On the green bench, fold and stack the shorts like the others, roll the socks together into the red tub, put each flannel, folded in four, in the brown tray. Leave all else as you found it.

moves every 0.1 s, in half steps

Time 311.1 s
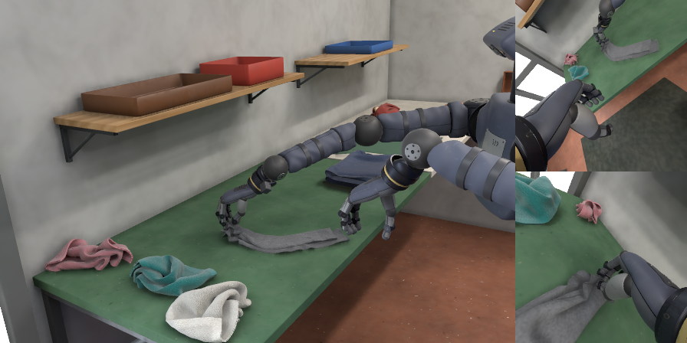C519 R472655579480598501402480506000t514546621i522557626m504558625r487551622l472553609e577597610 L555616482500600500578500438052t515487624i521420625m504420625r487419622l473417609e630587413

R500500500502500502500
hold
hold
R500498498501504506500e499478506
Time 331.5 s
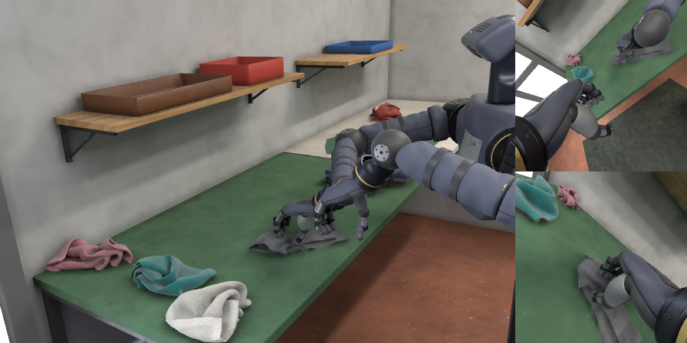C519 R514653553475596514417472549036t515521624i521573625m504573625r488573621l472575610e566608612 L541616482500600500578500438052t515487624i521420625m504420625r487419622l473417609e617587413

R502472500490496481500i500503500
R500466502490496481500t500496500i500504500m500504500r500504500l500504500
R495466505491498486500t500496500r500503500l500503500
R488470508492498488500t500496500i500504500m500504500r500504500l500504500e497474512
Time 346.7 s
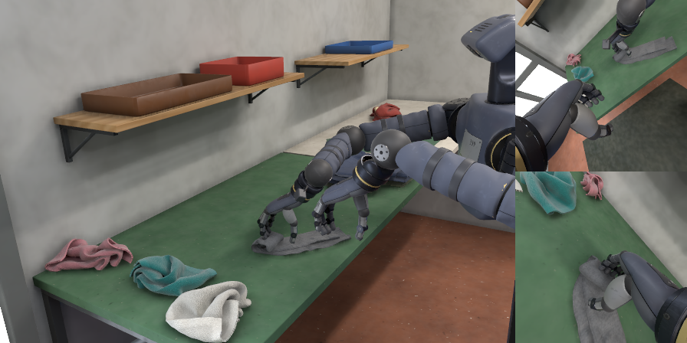C519 R507655556496600501406496535062t515508624i521586625m504586625r487586622l473588610e567608620 L541616482500600500578500438052t515487624i521420625m504420625r487419622l473417609e617586413

hold
hold
hold
R498482498500504498500e495480495
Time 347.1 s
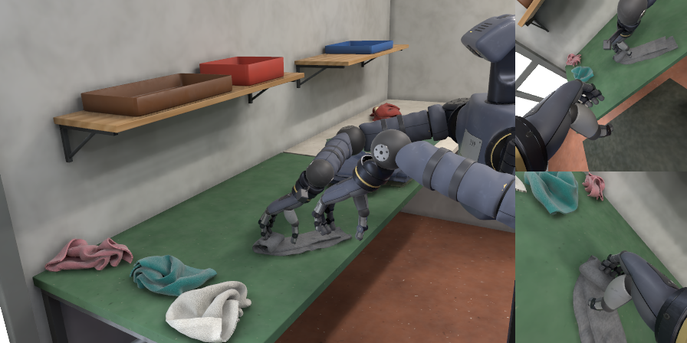C519 R508655555496600501406496534062t515508624i521586625m504586625r487586622l473588610e567608620 L541616483500600500578500438052t515487624i521420625m504420625r487419622l473417609e617586413

R490464498498508498500e492468490
R472466498498512500500
R456482503500516500500
R450502503500518500500
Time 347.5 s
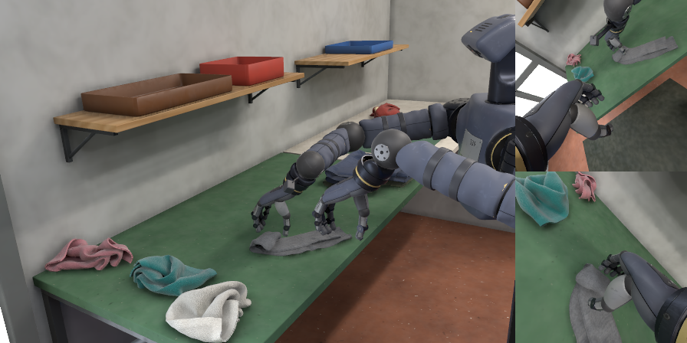C519 R501648555497600501410497543062t515508624i521586625m504586625r487586622l473588610e565603616 L542616482500600500578500438052t515487624i521420625m504420625r487419622l473417609e617586413

R450518503500518500500
R467532501500512500500
R486536497
R501532494
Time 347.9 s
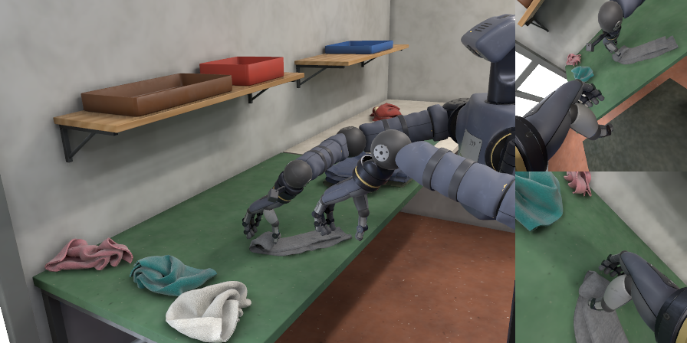C519 R496654555498600501413498549062t515508624i521586625m504586625r487586622l473588610e565605609 L541616482500600500578500438052t515487624i521420625m504420625r487419622l473417609e617586413

R510524494
R512514494502498500500
R509506496502494500500
R510500494500494500500
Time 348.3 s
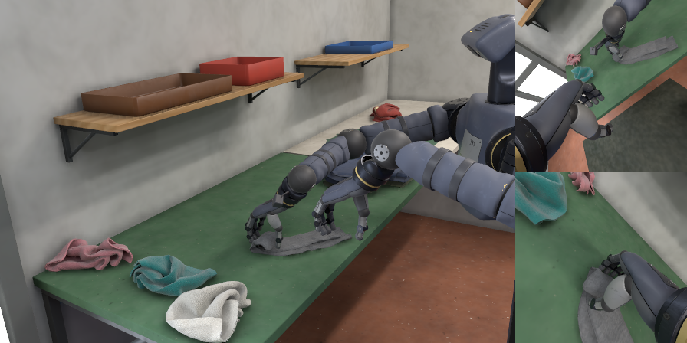C519 R498656554497600502412497547062t515508624i521586625m504586625r487586622l473588610e565607609 L541616482500600500578500438052t515487624i521420625m504420625r487419622l473417609e617586413

R511498496500494500500
R512500494500494500500
R511500496500494500500
R512500494500494500500e499488512
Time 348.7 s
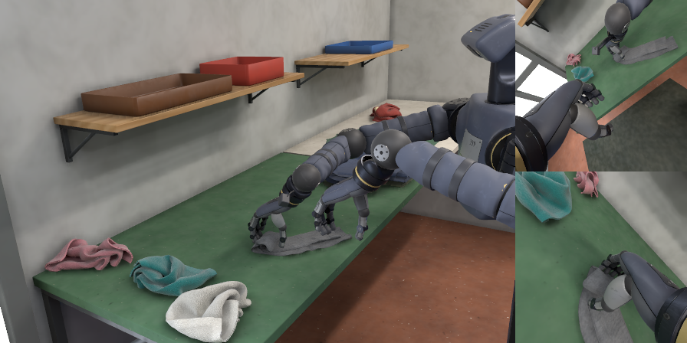C519 R500656553497600502410497543062t515508624i521586625m504586625r487586622l473588610e565607611 L541616482500600500578500438052t515487624i521420625m504420625r487419622l473417609e617586413

R511500496500494500500
R511500496500492500500
R511500496500490500500
R511500496500490500500
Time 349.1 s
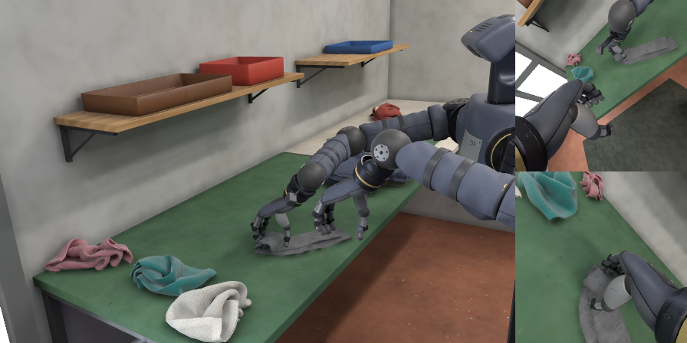C519 R503655552497600502407496537062t515508624i521586625m504586625r487586622l473588610e566607614 L541616482500600500578500438052t515487624i521420625m504420625r487419622l473417609e617586413

R513500499500490500500
R513500499500488498500
R513500499500488498500
R511500498498490500500
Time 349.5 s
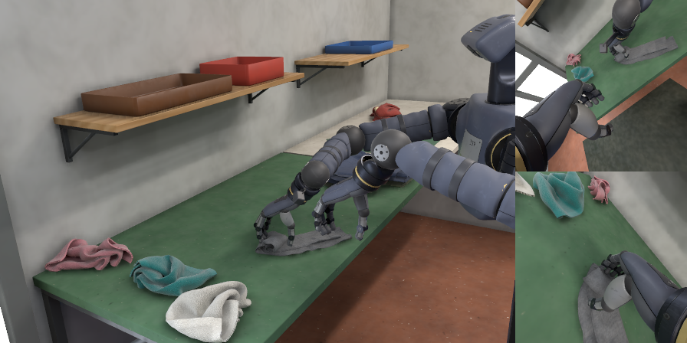C519 R506655552497600501405497530062t515508624i521586625m504586625r487586622l473588610e566607617 L541616482500600500578500438052t515487624i521420625m504420625r487419622l473417609e617586413

R513502499498488500500
R513502499500488500500
R513502499500488500500
R513502499500488500500
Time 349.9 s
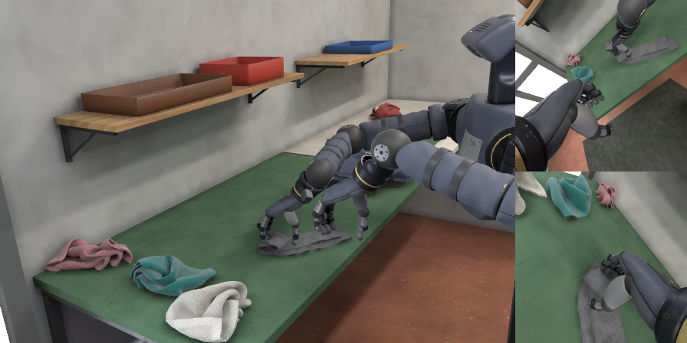C519 R508655552497600501402497521062t515508624i521586625m504586625r487586622l473588610e567607620 L541616482500600500578500438052t515487624i521420625m504420625r487419622l473417609e617586413

R512502501500488500500
R512502501500490500500
R512502503500488500500
R512502503500488500500
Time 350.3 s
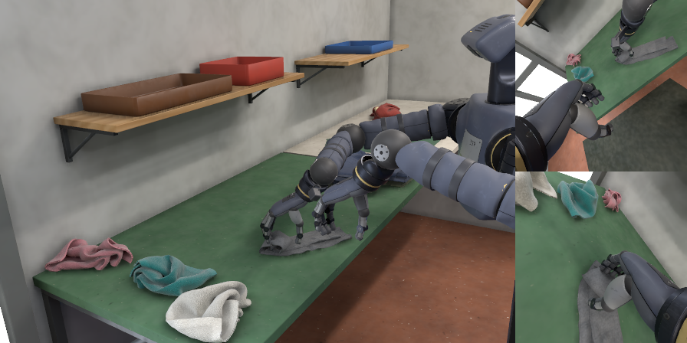C519 R511655552497600500401497512062t515508624i521586625m504586625r487586622l473588610e567607624 L541616482500600500578500438052t515487624i521420625m504420625r487419622l473417609e617586413

R512502503500488500500
R512502503500488498500
R514502501500488498500
R512502503500488500500
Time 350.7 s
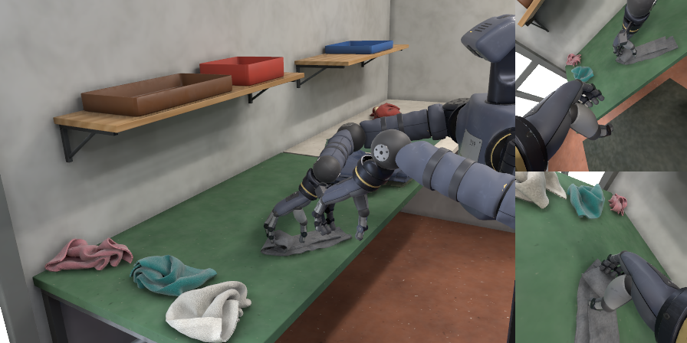C519 R514654552497600500400497503062t515508624i521586625m504586625r487586622l473588610e568607627 L541616482500600500578500438052t515487624i521420625m504420625r487419622l473417609e617586413

R512504503500488500500
R512504503500490500500e504488519
R512502503500490500500
R512500503500490500500
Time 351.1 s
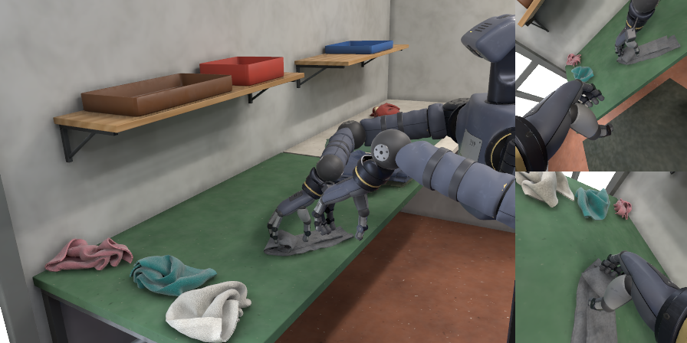C519 R516655553497600500400497495062t515508624i521586625m504586625r487586622l473588610e569606631 L541616482500600500578500438052t515487624i521420625m504420625r487419622l473417609e617586413

R512502503500490500500
R511504505500492500500
R511504505500492500500
R511504505500490500500
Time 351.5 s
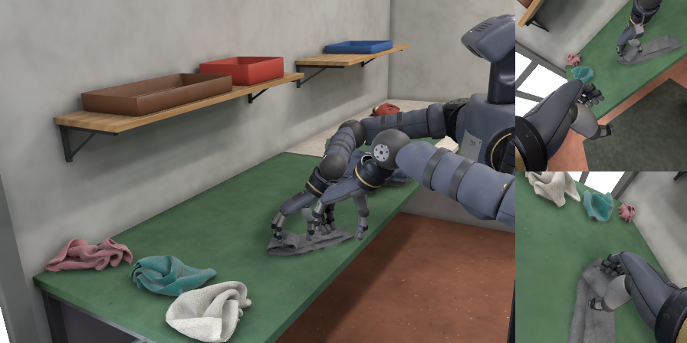C519 R518655554496600500401496489062t515508624i521586625m504586625r487586622l473588610e570606634 L541616482500600500578500438052t515487624i521420625m504420625r487419622l473417609e617586413

R511504505500490500500
R511502505500490498500
R512502503500490498500
hold
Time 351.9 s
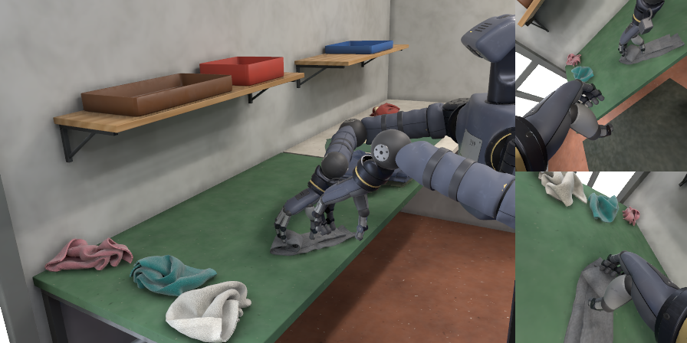C519 R521655555497600500402497482062t515508624i521586625m504586625r487586622l473588610e572606637 L541616482500600500578500438052t515487624i521420625m504420625r487419622l473417609e617586413

R502504500
hold
R500502500
R500498500
R496480501498500502500
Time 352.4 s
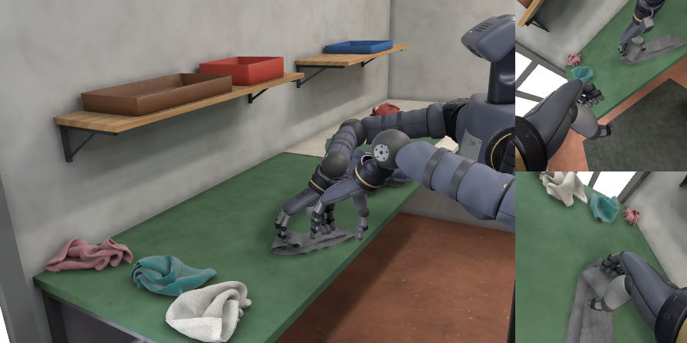C519 R521654555497600500402497481062t515508624i521586625m504586625r487586622l473588610e572606637 L541616482500600500578500438052t515487624i521420625m504420625r487419622l473417609e617586413

R489460502
R475450503
R458456503
R444476502e488472481
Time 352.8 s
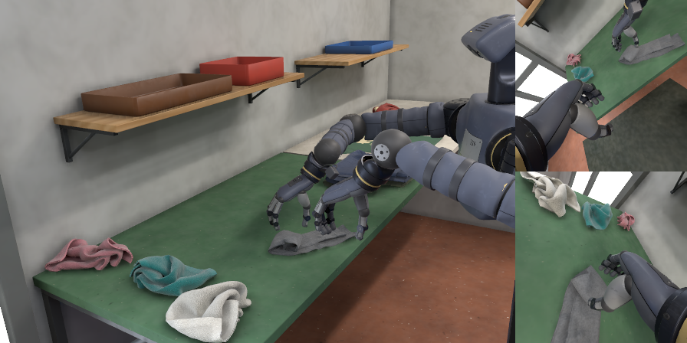C519 R514644556497600499402496482062t515508624i521586625m504586625r487586622l473588610e571602637 L542616483500600500578500438052t515487624i521420625m504420625r487419622l473417609e617586413

R442492501
R463502502
hold
R500502500
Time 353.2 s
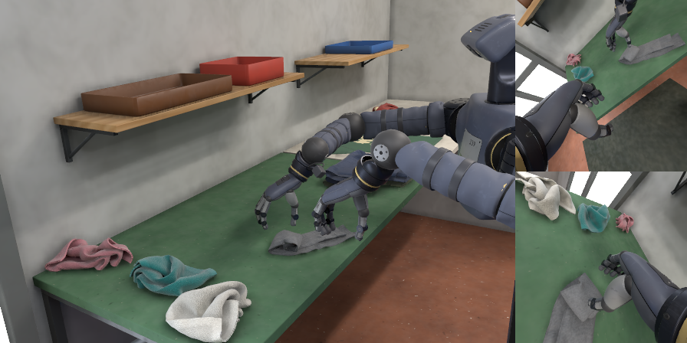C519 R508644556497600499402497481062t515508624i521586625m504586625r487586622l473588610e569600634 L541616482500600500578500438052t515487624i521420625m504420625r487419622l473417609e617586413

hold
R500502500500502500500t500498500i500502500m500502500r500502500l500502499
R504506501500510500500
R506508499500520498500t500496500i500503500m500503500r500504500l500504499
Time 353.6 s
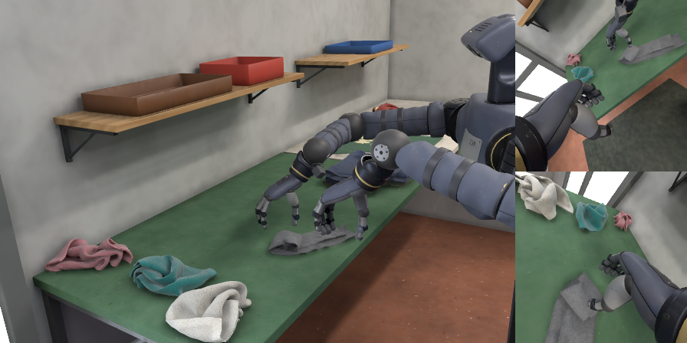C519 R509645556497600499401497486066t515507624i521587625m504587625r487588622l473589609e569600634 L541616482500600500578500438052t515487624i521420625m504420625r487419622l473417609e617586413

R511512498500526498500i500503500m500503500
R509514498500530498500t500496500i500503500m500504500r500503500l500503499
R508520500500532498500t500496500i500504500m500504500r501504500l500503499
R506524501503532497500t500496500i500504500m500504500
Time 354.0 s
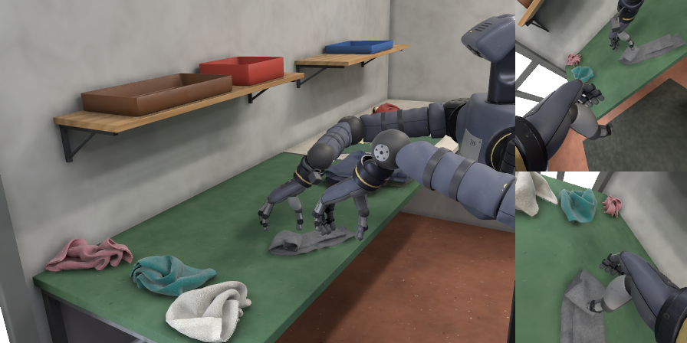C519 R510648556498600500400498509074t515502624i521592625m504592625r487592622l473593608e568602630 L541616482500600500578500438052t515487624i521420625m504420625r487419622l473417609e617586413

R504528499503526497500r500503500
R502530498500518498500l500502499
R500532498
R500534500500504500500e499504496
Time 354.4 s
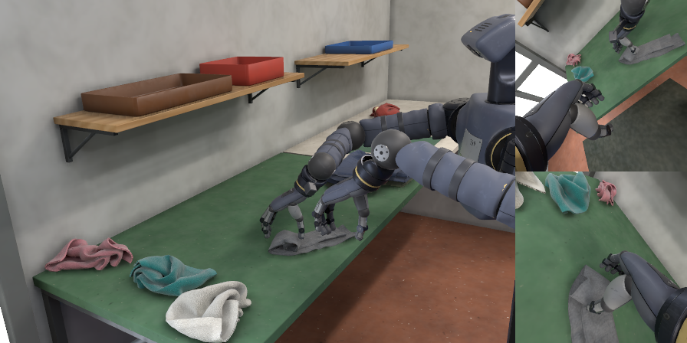C519 R511654556500600500402500520078t515500624i521594625m504594625r487594622l473593608e568605626 L541616482500600500578500438052t515487624i521420625m504420625r487419622l473417609e617586413

R500534500
R500530500
R500520500
hold
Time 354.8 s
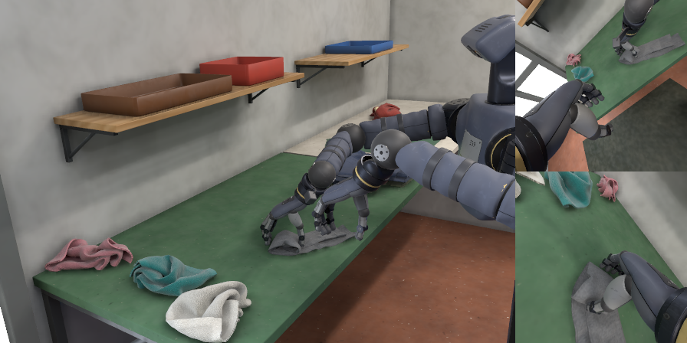C519 R511658556500600500402499521078t515500624i521594625m504594625r487594622l473593608e568607626 L541616482500600500578500438052t515487624i521420625m504420625r487419622l473417609e617587413

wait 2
R498504498500498500500r500496500l499499500
Rt500509501i500495501m500498500r500494500l500497501
R498504500500498502500t500503500i500496500m500497500r500498500
Rt500504500i500496500m500495500r500495500l499498500
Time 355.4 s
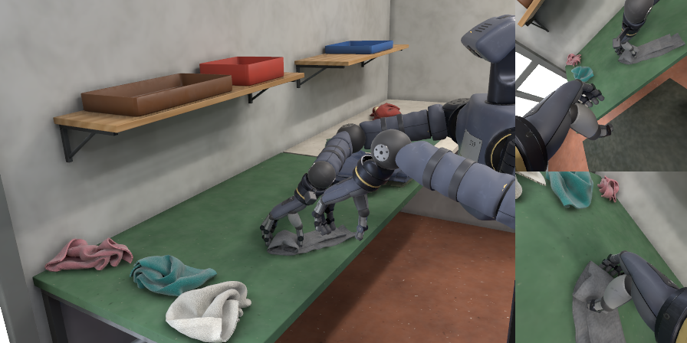C519 R511659556499600500402499519071t515505625i521590626m504592625r487590622l473588609e568607626 L541616482500600500578500438052t515487624i521420625m504420625r487419622l473417609e617587413

R498502500502500502500t500501500i500497500m500495500
Rt500503500i500496500m500495500r500495500l499499499
R498502500502500502500t500503500i500496500m500495500r500495500
R498502500499500504500t500507500i500496500m500495500r500495500
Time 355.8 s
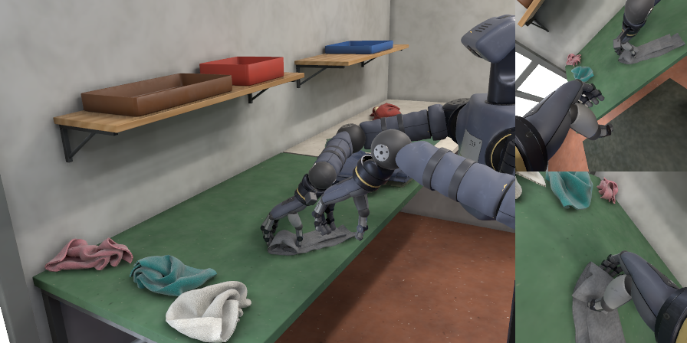C519 R510659556498600501402497519065t515506625i521586626m504586625r487585622l473583611e568607626 L541616482500600500578500438052t515487624i521420625m504420625r487419622l473417609e617587413

R498502500499500504500t500508500i500496500m500495500r500495500l499503498
Ri500496500m500495500r500495500l499508498
R498502500502500502500t500503500i500496500m500495500r500495500
Rt500503500i500495500m500495500r500495500
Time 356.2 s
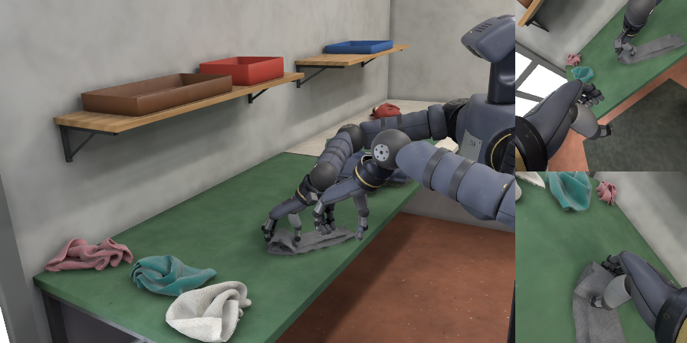C519 R510659556495600501402495519052t515513625i521581626m504580626r487579622l473588610e568608626 L541616483500600500578500438052t515487624i521420625m504420625r487419622l473417609e617587413

R498502500502500502500t500504500i500495500m500495500r500495500
Rt500508500i500495500m500495500r500495500
R500502500499500504500t500504500i500494500m500495500r500495500
Rt500507500i500494500m500495500r500494500
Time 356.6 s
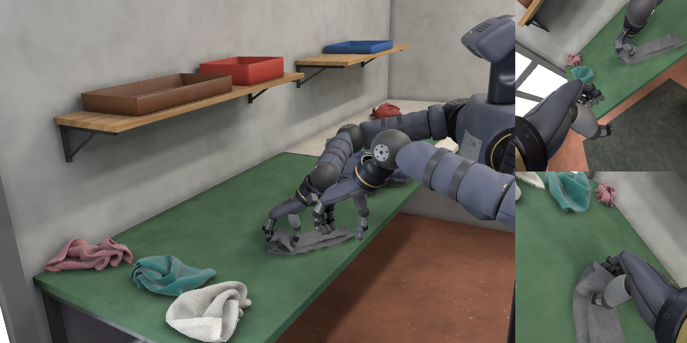C519 R510658556493600501402493519041t515518625i521575626m504574626r487573622l472591609e568608626 L541616482500600500578500438052t515487624i521420625m504420625r487419622l473417609e617587413

R498502502502500502500i500494500m500495500
R498502502502500502500t500508500i500494500m500494500r500494500
R498502500t500505500i500494500m500494500
R498504500502500502500t500505500i500494500m500494500r500494500
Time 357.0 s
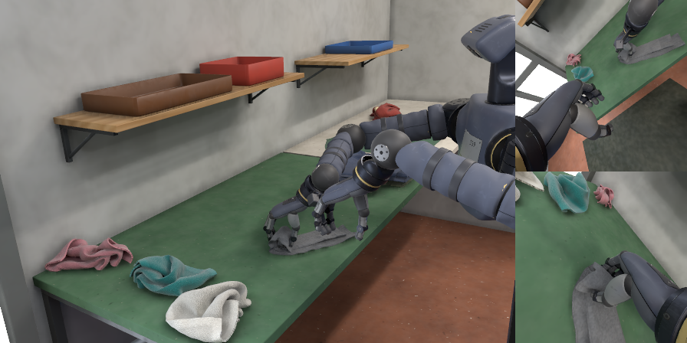C519 R509658556492600502402492519028t515524625i521568626m504567626r487566622l472591609e568608626 L541616482500600500578500438052t515487624i521420625m504420625r487419622l473417609e617587413

Rt500506500i500493500m500494500
R500502500500500502500t500506499
R500502500500500502500t500509498i500495499m500497499r500495500
Rt502524492i499487495m501493497r500493500l500499500
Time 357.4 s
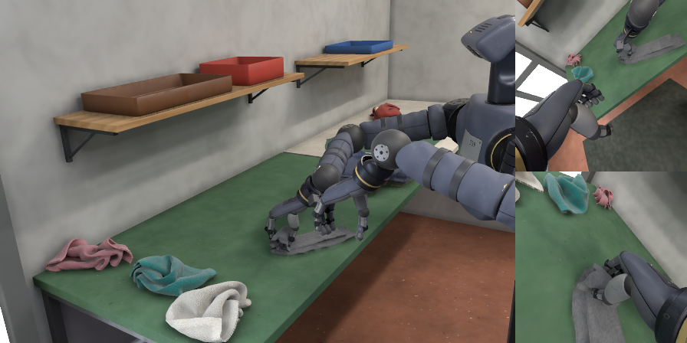C519 R509658556490599502402490519018t515529625i521562626m504562626r487562622l472591609e568608626 L541616482500600500578500438052t515487624i521420625m504420625r487419622l473417609e617587413

Rt503532487i499482493m501491496l500498501
Rt502523490i499487495m500493497
Rt501516494i500490497m500496499l501498500
Rt501513495i500491497l501500500
Rt501510496i500493498m500497499
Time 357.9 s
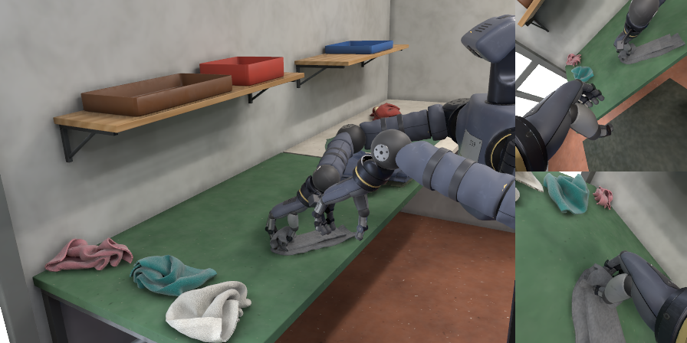C519 R509658556490599502402490519008t516536623i521559625m504559625r487557622l472589609e568608626 L541616482500600500578500438052t515487624i521420625m504420625r487419622l473417609e617587413

Rt500507497i499494498m500497499r500498499l501500500
Rt500504499i499496499m500499500l500501500
R500498500501494504500t500502500i500497500
R502494500500488508500l500501500
R506494501500486510500i500497499
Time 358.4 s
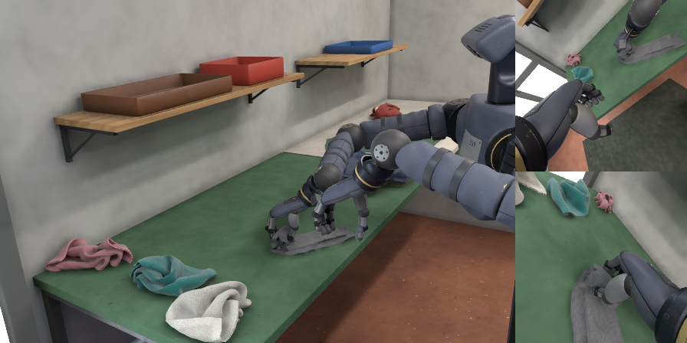C519 R509658556487599502402487515011t516533624i521560626m504560625r487556622l472590609e569608628 L541616482500600500578500438052t515487624i521420625m504420625r487419622l473417609e617587413

R508494500501484513500t499503499l501500500
R508494502501484513500t499502500r500499500
R508496502501482515500t499501500i500498500
R508498502501480515500i500499500l500501500e510490531
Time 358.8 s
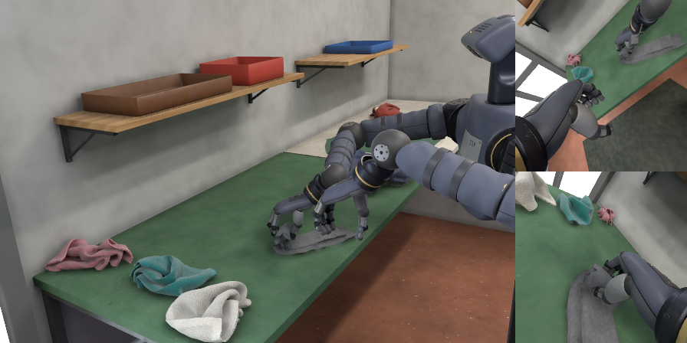C519 R510656557477597500403477503012t516532624i521559625m504559625r487555622l472590609e570608633 L541616482500600500578500438052t515487624i521420625m504420625r487419622l473417609e617587413

R510500500499478514500t499501500
R510500502497478514500r500499500
R512504503497478514500
R512506503497478512500
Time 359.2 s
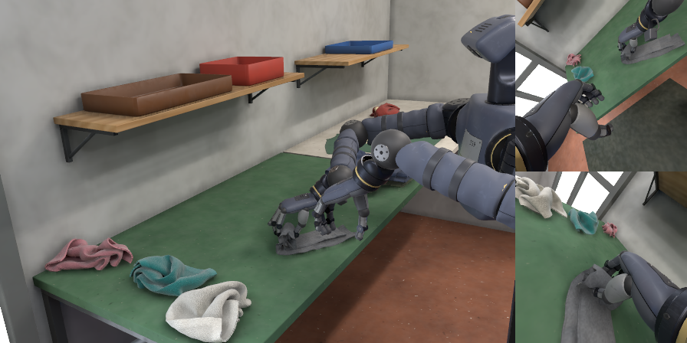C519 R512655557467594495406467488013t516531625i521560625m504559625r487555622l472590609e573608640 L541616482500600500578500438052t515487624i521420625m504420625r487419622l473417609e617587413

R512506503497480512500
R512506503497482512500
R512508503498482510500
R510510502498484508500
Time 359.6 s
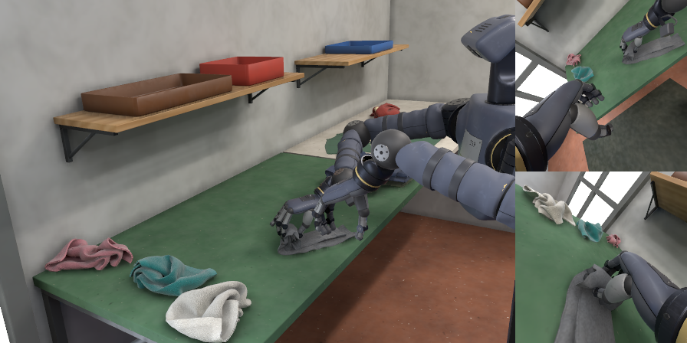C519 R515656557461591488412459475013t516531625i521560625m504559625r487554622l472590609e577610646 L541616482500600500578500438052t515487624i521420625m504420625r487419622l473417609e617587413

R508508502498488508500e510494519
R504506501499492506500e506492512
hold
hold
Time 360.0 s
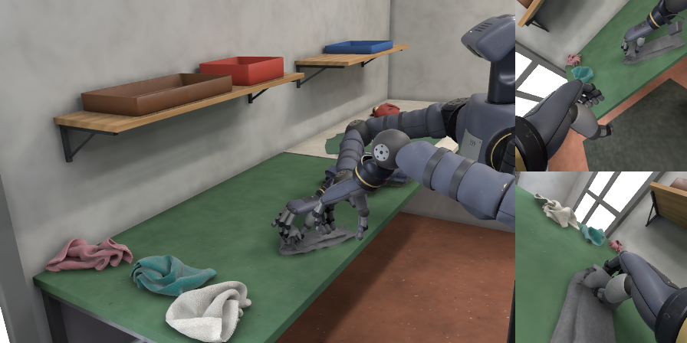C519 R516657558458590485416456470013t516531625i521560625m504559625r487554622l472590609e579610649 L542616483500600500578500438052t515487624i521420625m504420625r487419622l473417609e617586413

R500502500500500498500
R502502500504500493500t500501499i500499500m500501500r500501500l500498500
R502500500505500487500t500499499i500502500m500503500r500505500l500492502
R504500499506500483500t499495500i500507500m500508500r500511500l500487501
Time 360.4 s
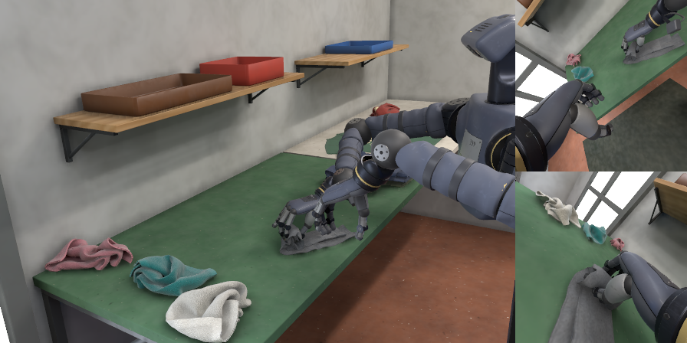C519 R516657558463592487413461469014t516531624i521560626m504560625r487556622l472585610e578608648 L542616483500600500578500438052t515487624i521420625m504420625r487419622l473417609e617586413

R504500501506500483500t499497500i500505500m500505500r500509500l502483499
R504498501505500485500t499492500i500510499m500508500r500512500l501493498
R506498501505500487500t500496500i500505500m500504500r500506500l499499499
R506500501505500487500t500493500i500507500m500507500r500508500l499506499
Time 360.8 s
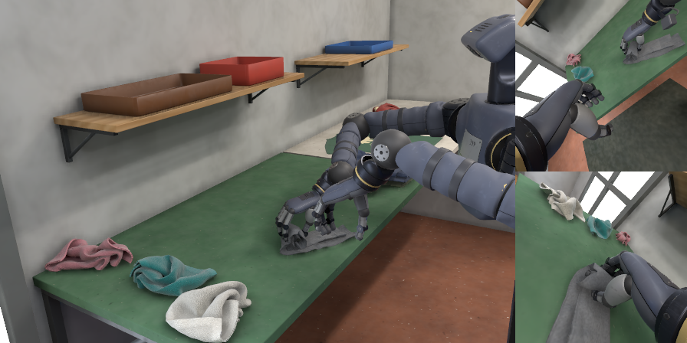C519 R518656558474596490410472468030t515524624i521570625m504569625r487569622l473572610e576603647 L541616482500600500578500438052t515487624i521420625m504420625r487419622l473417609e617586413

R506500501505500487500t500497500i500503500m500504500l500503499
R506498501505500487500t500495500i500505500m500506500r500507500l500505499
R506498501505500489500t500497500i500503500m500503500r500503500l500503500
R504498501505500489500t500494500i500505500m500506500r500506500l500506500
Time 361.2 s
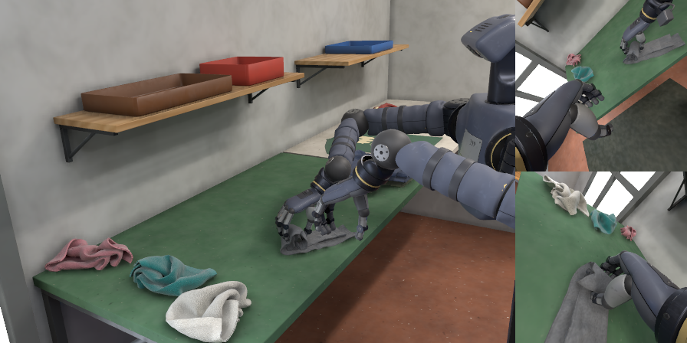C519 R519656559482598494407481467041t515519624i521575625m504575625r487576622l472578609e575600646 L541616482500600500578500438052t515487624i521420625m504420625r487419622l473417609e617586413

R504500501505500489500t500497500i500503500m500503500r500503500l500503500
R504500501505500489500t500494500i500506500m500506500r500506500l500505500
R506498501502500490500t500497500i500503500m500503500r500503500l500503500
R506498501502500492500t500494500i500506500m500506500r500506500l500505500
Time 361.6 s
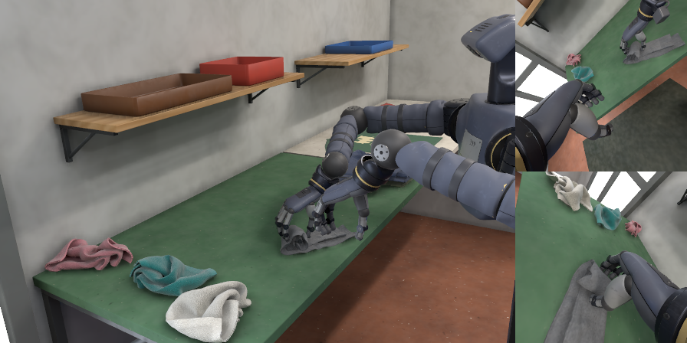C519 R521655559490599496406490467052t515514624i521580625m504581625r487581622l472583609e574597645 L541616482500600500578500438052t515487624i521420625m504420625r487419622l473417609e617586413

R505500503504500493500t500497500i500503500m500503500r500503500e497478497
R506500501504500493500t500494500i500506500m500506500r500506500l501505500
R506498501501500494500t501497500i500503500m500503500r500503500
R506500501501500496500t501494500i500506500m500506500r500506500l501503500
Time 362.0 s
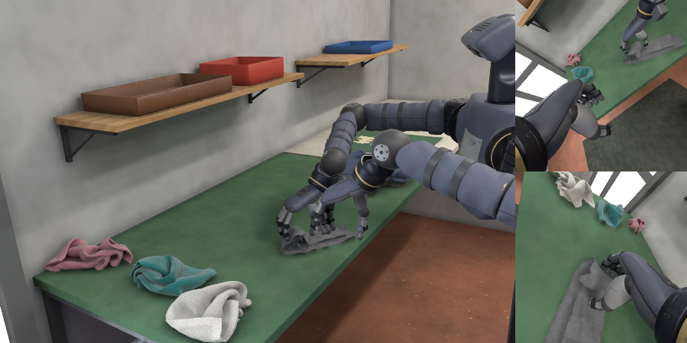C519 R522655560495600498406495467062t515508624i521586625m504586625r487587622l473589609e574595645 L541616482500600500578500438052t515487624i521420625m504420625r487419622l473417609e617586413

R504500501501500496500l500502500
R504502501i500503500l500503499
hold
R500502500
